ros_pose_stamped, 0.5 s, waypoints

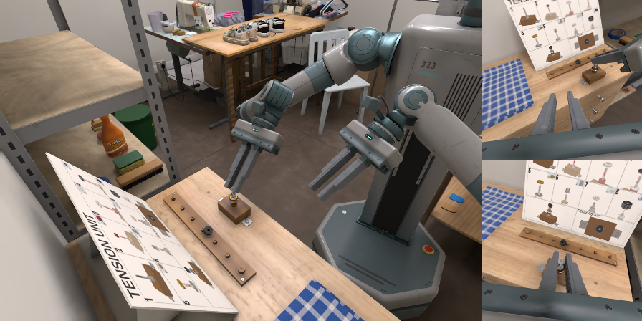R 634 -348 98, 76 -2 -66, -2 -100 0, 15. L 571 -146 145, 65 -41 -64, -53 -85 0, 24. Base. Camera 1024 -2 600, -60 -49 -63, -60 80 -4
right_pose: {position: {x: 0.6338, y: -0.3478, z: 0.0978}, orientation: {x: 0.910, y: -0.009, z: 0.415, w: 0.005}}
right_gripper: {position: 0.0146}
left_pose: {position: {x: 0.5711, y: -0.1465, z: 0.1455}, orientation: {x: 0.870, y: -0.251, z: 0.408, w: 0.117}}
left_gripper: {position: 0.0243}
base: {forward: 0.0000, left: 0.0000, turn_left: 0.000}

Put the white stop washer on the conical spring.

right_pose: {position: {x: 0.6337, y: -0.3479, z: 0.0849}, orientation: {x: 0.910, y: -0.009, z: 0.415, w: 0.005}}
right_gripper: {position: 0.0091}
left_pose: {position: {x: 0.5708, y: -0.1463, z: 0.1454}, orientation: {x: 0.870, y: -0.251, z: 0.408, w: 0.117}}
base: {forward: -0.0001, left: 0.0000, turn_left: 0.000}
